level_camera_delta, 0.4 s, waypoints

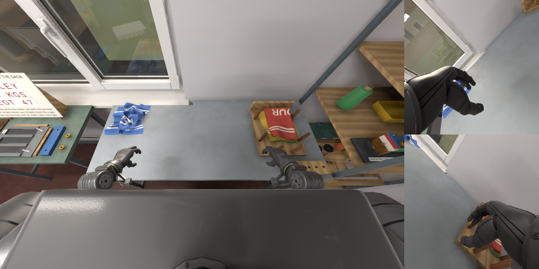R 296 600 198, -3 98 21, -14 -21 97, 34, tips 13 16 105, 20 63 106, 5 62 105, -8 34 56, -18 33 50. L -304 598 196, 3 98 21, -13 21 -97, 41, tips 12 -12 105, 20 -66 106, 5 -66 105, -8 -34 56, -18 -33 50. Base. Head 0 62. Camera 761, 0 88 47, 100 0 0

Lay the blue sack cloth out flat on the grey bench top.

R498499500500500500501t500500500i500501500m500500500r500500500l500500500 L499500500500500500501t500500500i500500500r500500500l500500500 B500615500
